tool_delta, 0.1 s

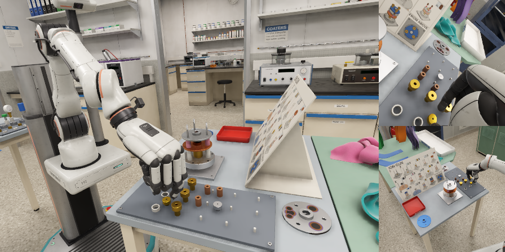R -86 327 463, -3 100 -5, 91 0 -42, 13, tips 22 42 176, 22 91 177, 9 61 104, -14 57 93, -30 56 84. Base. Camera 373, -2 33 94, 100 7 0

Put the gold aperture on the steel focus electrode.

R501500512500500500499t500503500i500497500m500501500r500500499l500499499 B500500500
